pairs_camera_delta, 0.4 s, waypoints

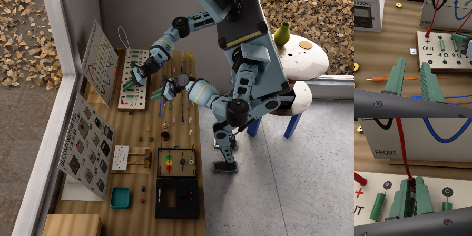R -295 -175 1988, -77 59 25, -33 -70 63, 10. L -116 -112 1770, -79 29 54, 19 -72 67, 24. Base. Camera 1420, 4 -67 -74

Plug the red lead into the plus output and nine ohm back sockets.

R: position x=+1 y=-1 z=+0 grip=+15 | L: position x=+0 y=+0 z=+0 | base forward=+0 left=+0 turn_left=+0.0
